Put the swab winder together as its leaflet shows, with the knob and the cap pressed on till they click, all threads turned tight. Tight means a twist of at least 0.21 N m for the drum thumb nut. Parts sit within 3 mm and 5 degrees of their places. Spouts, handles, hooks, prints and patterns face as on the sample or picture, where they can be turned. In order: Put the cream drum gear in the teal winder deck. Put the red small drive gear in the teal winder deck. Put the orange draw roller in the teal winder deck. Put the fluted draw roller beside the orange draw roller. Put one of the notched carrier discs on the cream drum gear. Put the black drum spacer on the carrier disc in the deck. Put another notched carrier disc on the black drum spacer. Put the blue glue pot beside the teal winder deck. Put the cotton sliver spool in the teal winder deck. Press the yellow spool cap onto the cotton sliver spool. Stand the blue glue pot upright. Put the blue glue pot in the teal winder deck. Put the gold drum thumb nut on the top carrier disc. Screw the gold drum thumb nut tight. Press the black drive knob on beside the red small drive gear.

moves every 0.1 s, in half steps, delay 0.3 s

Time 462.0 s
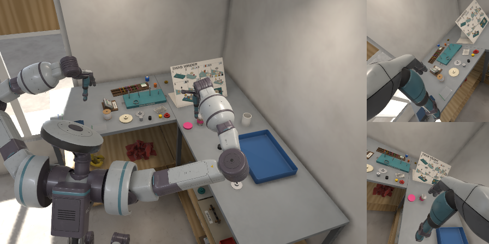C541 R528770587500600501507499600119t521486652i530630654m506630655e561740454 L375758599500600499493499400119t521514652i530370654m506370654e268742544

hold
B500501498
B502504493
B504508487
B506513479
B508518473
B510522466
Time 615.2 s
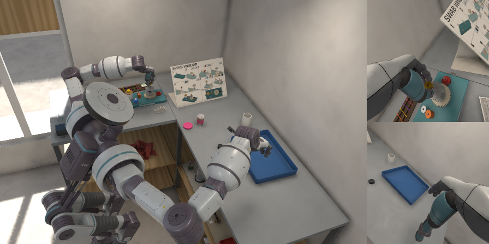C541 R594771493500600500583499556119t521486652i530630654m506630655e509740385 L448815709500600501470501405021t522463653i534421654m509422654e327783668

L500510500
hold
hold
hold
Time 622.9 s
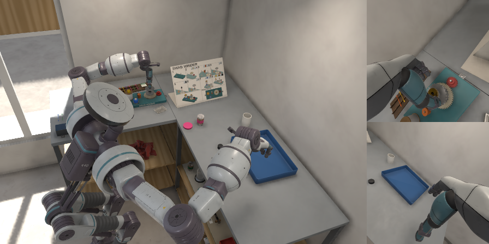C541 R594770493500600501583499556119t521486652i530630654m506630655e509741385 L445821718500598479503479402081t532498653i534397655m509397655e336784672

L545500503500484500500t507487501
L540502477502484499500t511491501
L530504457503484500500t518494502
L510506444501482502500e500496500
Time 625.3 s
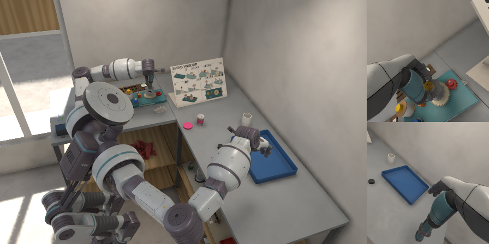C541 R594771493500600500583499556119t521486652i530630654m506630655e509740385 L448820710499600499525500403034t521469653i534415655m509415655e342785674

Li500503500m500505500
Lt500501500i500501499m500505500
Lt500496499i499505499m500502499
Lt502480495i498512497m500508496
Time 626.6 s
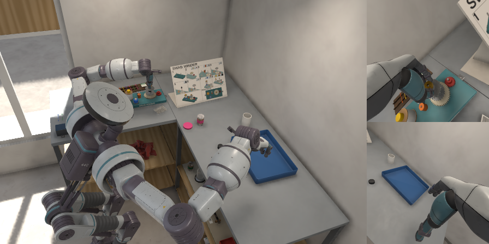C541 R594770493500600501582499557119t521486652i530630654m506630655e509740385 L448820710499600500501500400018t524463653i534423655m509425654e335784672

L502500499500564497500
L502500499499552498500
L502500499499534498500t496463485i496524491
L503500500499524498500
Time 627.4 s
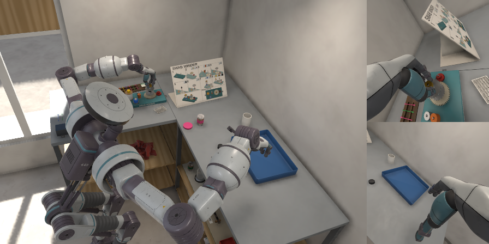C541 R594770494500600501582499557119t521486652i530630654m506630655e509740385 L447820710499600500435499424016t529461653i535422656m507427653e319780664

hold
Lt490464484
L500500500500500500500
hold
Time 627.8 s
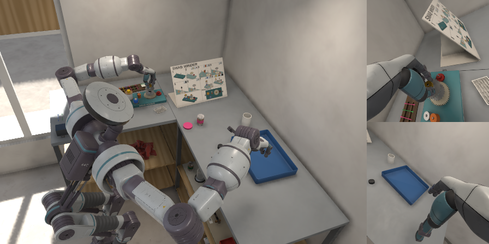C541 R594770493500600500583499557119t521486652i530630654m506630655e509740385 L447820710500600500437499422017t529462653i535423656m508427654e319780664

hold
Lt489463484i495523491
L500500500500500500500
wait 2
Lt489464484m500513494
Lt490468488i497520493m500511495
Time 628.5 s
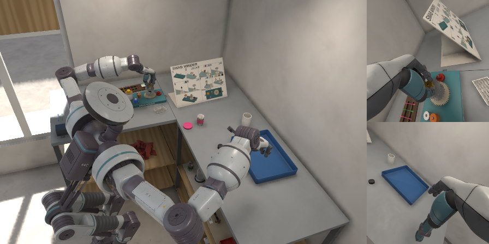C541 R594770493500600500583499556119t521486652i530630654m506630655e509740385 L448820710500600500438500421017t527462653i534422656m508426654e319780664

Lt495487496i499509498m500505498
Lt508501501i499500500m500499500
Lt508501500i499499500
Lt506501500m500499500
Li499500500m500498500
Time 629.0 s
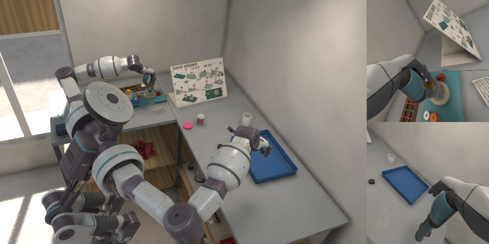C541 R594770493500600500582499557119t521486652i530630654m506630655e509740385 L447820710500600500438500421017t519462653i536422656m508427654e319780664

Lt502501500i499499499m500497500
Lt500505500i499494499m500492500
Lt498506500i499494498m501490500
Lt496504500i499496499
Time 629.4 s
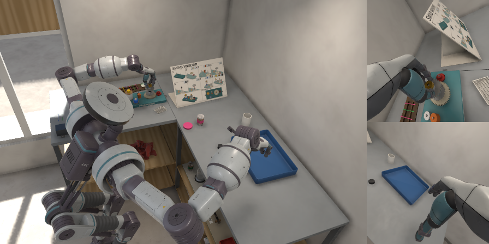C541 R594770493500600500583499557119t521486652i530630654m506630655e509740385 L447820710500600500438500422022t526465653i535420656m508425654e319780664

L500498500t496499500i499500500m501498501
L500480500500502500500i500502500
L502458499t499501500i500499500m500499500
L517452482500504500500m500497500
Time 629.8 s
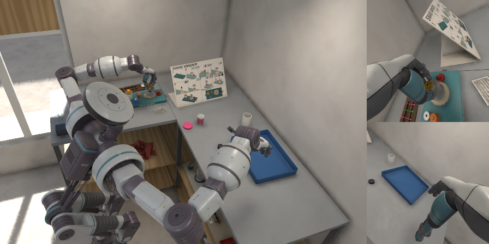C541 R594771493500600501583499556119t521486652i530630654m506630655e509740385 L448820710500600500438500422035t524470653i534414654m509415654e319780664

L538462461500508500500
L561480438500510503500m500499500
L572490427500510503500
L579498419500512500500
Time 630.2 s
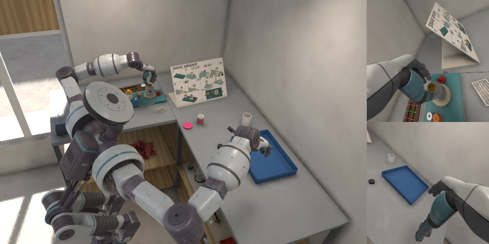C541 R594770493500600500582499557119t521486652i530630654m506630655e509740385 L448813709500600500436500423035t522470653i533414654m509414654e321780665

L580500416500512500500e569512528
L578504415500512500500
L578504415500512500500
L580508416499512498500
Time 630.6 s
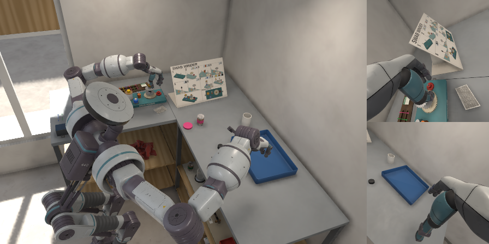C541 R594771493500600500583499556119t521486652i530630654m506630655e509740385 L463810695499600500431499428037t522470653i533413654m509413655e332783671

L581510415499512498500
L580510416500512500500e596514517
L580510416498512501500e597510514
L580510416500512500500e600510509
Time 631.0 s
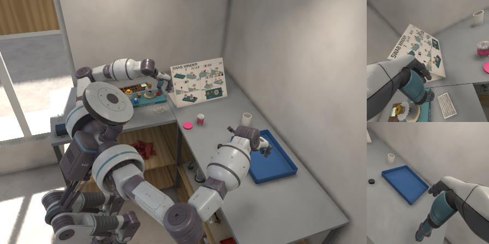C541 R594771493500600500583499556119t521486652i530630654m506630655e509740385 L479811677499600500425499434037t522470653i533413654m509413654e349787676

L580512416500512500500e598514506
L578512415499512498500e603514499
L578514418499510498500e600514496
L578514418500512500500e602514492
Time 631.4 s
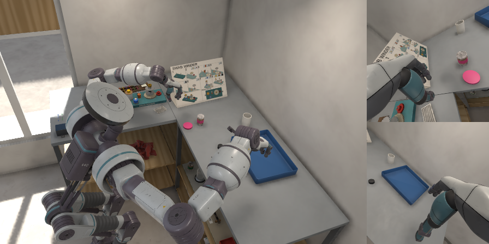C541 R594770493500600500583499556119t521486652i530630654m506630655e509740385 L495813660499600500420499441037t522470653i533413654m509413654e369789679

L578514418500512500500e603514487
L580516416500512500500e602512482
L578516415499512498500e599512477
L577518416499512498500e598512473
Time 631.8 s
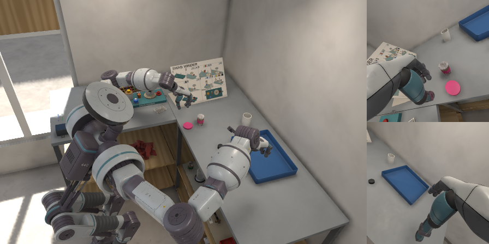C541 R594771493500600500583500556119t521486652i530630654m506630655e509740385 L512816643499600500415499447037t522470653i533413654m509413654e390792679

L578518418499512498500e595512470
L578520418502510499500e594512465
L578520418502510499500e594512461
L577522416499512498500e588512458
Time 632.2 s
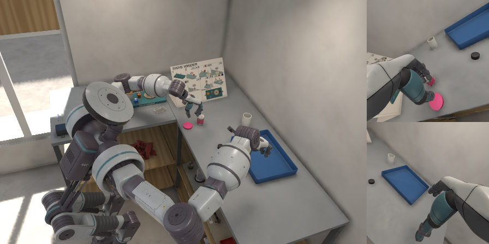C541 R594771493500600500583499556119t521486652i530630654m506630655e509740385 L528819626498600500411498455037t522470653i533413654m509413654e411795674

L578524418499512498500e584512456
L576526419499512498500e581514451
L575530420499512498500e578514448
L573534424500512497500e571516448
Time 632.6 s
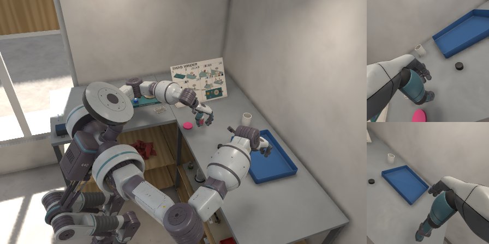C541 R594771493500600500583500556119t521486652i530630654m506630655e509740385 L544823609498600500407498462037t522470653i533413654m509413654e431797667

L568540428500510497500e564520449
L555544443499510498500e548522458
L538544461499508498500
L517532482
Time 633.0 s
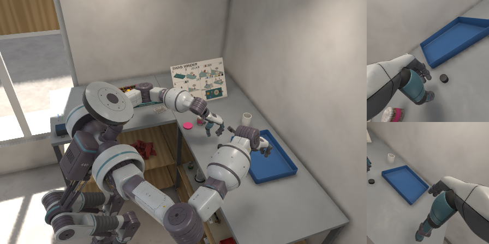C541 R594771493500600500583500556119t521486652i530630654m506630655e509740385 L560829592498600500405498470037t522470653i533413654m509413654e448799656

L505512494
hold
hold
L505508506
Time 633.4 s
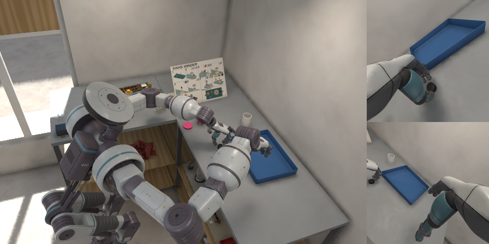C541 R594771493500600500583499556119t521486652i530630654m506630655e509740385 L569838583498600500403498475037t522470653i533413654m509413654e455803649

L509516511502498499500
L507522510
L502524503
L500526500
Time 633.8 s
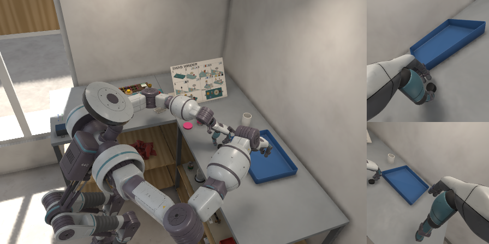C541 R594770493500600501583499556119t521486652i530630654m506630655e509740385 L569838583499600500403499475037t522470653i533413654m509413654e455804649

L500524500
L500514500
hold
hold
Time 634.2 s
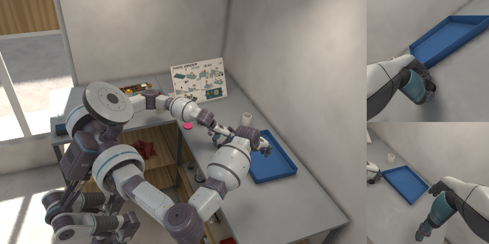C541 R594771493500600501583499557119t521486652i530630654m506630655e509740385 L570843584499600500403499474037t522470653i533413654m509413654e455807649

Lt500498500i500501500m500502500
Lt500495500i500504500m500505500
Lm500505500
Lt500495500i500504500m500505500
Lt500496500i500504500m500505500
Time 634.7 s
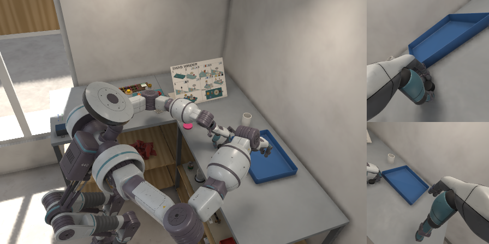C541 R594770493500600501583499557119t521486652i530630654m506630655e509740385 L570845584500600500403500474037t522470653i533413654m509413654e454808649

Lt500501500i500505500m500502500
Lt500497499i500501500m500501499
Lt500492498i500501499m500502498
Lt501488497i499502499m500503498
